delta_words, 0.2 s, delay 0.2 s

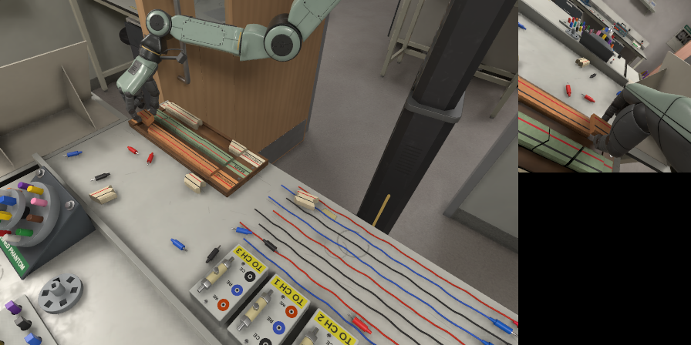R -333 573 796, 0 100 0, -71 0 -71, 17, tips 20 31 148, 20 80 150, 8 54 75, -13 52 67. Base. Camera 637, 2 72 70, 100 -3 0

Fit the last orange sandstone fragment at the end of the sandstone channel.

R left 6 down 3 away 4 ccw 4 close 15t501516496i502484496m500500500r500500500 B500500500
